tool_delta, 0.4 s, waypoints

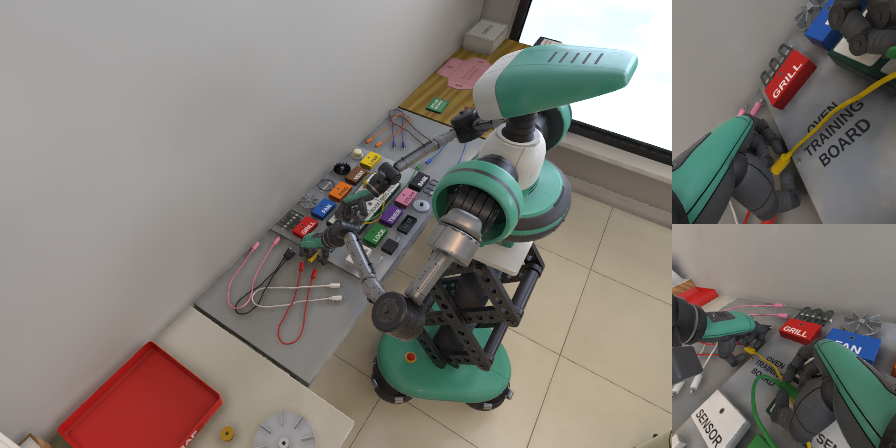R 49 1074 943, -14 64 -75, -97 4 22, 2, tips 18 35 107, 18 59 107, 6 45 62, -10 43 56, -22 42 51. L -67 1119 845, -14 97 -18, 78 0 -63, 14, tips 17 -27 106, 17 -68 108, 6 -43 74, -10 -40 66, -21 -39 60. Base. Camera 1942, 0 75 67, 100 0 0

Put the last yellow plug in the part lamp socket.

R489499485499500500498t501509496i501494497m500500500r500500500l501500500 L500500500t500500500i500500500m500500500r500500499l501500499 B500500500
